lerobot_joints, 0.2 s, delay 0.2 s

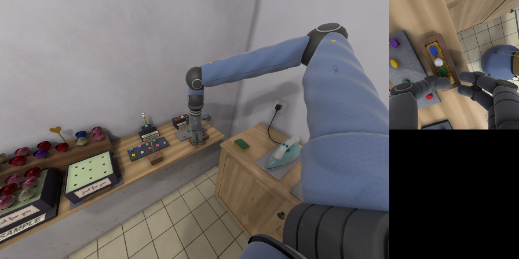R joints 122 47 -122 120 -72 13 -6, 660 -280 31, 2 0 -100, -97 25 -2, 14, tips 0 -18 155, 15 19 160, -15 18 160. Torso joints 620. Camera 134 -42 532, 74 -33 -59, -41 -91 0
{"j1.pos": 121.8, "j2.pos": 47.2, "j3.pos": -122.1, "j4.pos": 120.5, "j5.pos": -72.4, "j6.pos": 13.1, "j7.pos": -5.9, "grip.pos": 9, "thumb_x.pos": 0.0, "thumb_y.pos": -17.8, "thumb_z.pos": 154.7, "index_x.pos": 15.2, "index_y.pos": 18.7, "index_z.pos": 159.8, "middle_x.pos": -15.2, "middle_y.pos": 18.1, "middle_z.pos": 159.8, "t1.pos": 620.2}

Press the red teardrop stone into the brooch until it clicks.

{"j1.pos": 126.0, "j2.pos": 47.1, "j3.pos": -121.3, "j4.pos": 120.0, "j5.pos": -74.9, "j6.pos": 18.5, "j7.pos": -6.7, "grip.pos": 49, "thumb_x.pos": 0.0, "thumb_y.pos": -55.3, "thumb_z.pos": 169.3, "index_x.pos": 15.2, "index_y.pos": 40.5, "index_z.pos": 168.8, "middle_x.pos": -15.2, "middle_y.pos": 40.3, "middle_z.pos": 168.8, "t1.pos": 618.5}
